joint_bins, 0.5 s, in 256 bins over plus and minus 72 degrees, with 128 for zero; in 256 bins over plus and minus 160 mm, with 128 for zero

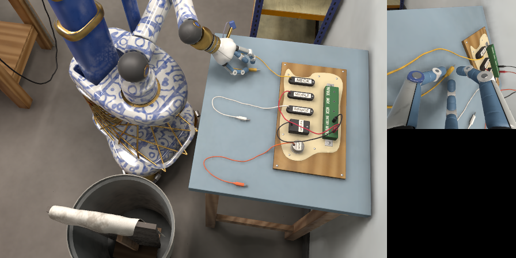R joints 72 -78 49 141 97 88 -11, 393 232 36, 64 42 -64, 74 -54 39, 24, tips 0 -20 146, 17 10 146, -18 10 147. Torso joints 300. Base. Camera 707 -436 1163, -26 29 -92, 80 60 -3

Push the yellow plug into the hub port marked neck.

127 128 133 130 132 124 126 34 128 130 128 127 127 128 130 128 128 127 128 128 128
